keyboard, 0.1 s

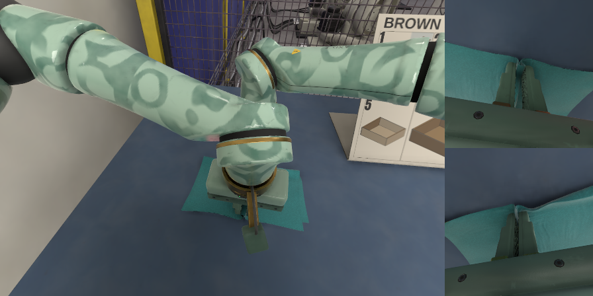R 57 359 307, -3 99 -15, 98 0 -20, 3. L 40 359 212, 4 98 18, -98 0 21, 10. Base. Head 12 44. Camera 374, 0 70 72, 100 0 0

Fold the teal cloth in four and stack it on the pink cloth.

R> x3 L> d1 r2 z14
